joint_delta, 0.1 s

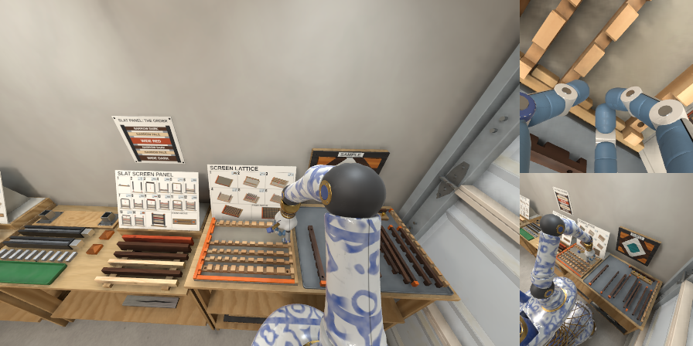R joints -2 27 7 114 0 36 -3, 487 72 73, 5 6 -100, 98 20 6, 12, tips 0 -25 147, 7 4 147, -7 4 146. Torso joints 509. Base. Camera 27 155 748, 80 3 -60, 4 -100 0

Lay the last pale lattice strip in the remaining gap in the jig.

R610527530454479538301499t500501500i499500500m501500500 B500500500
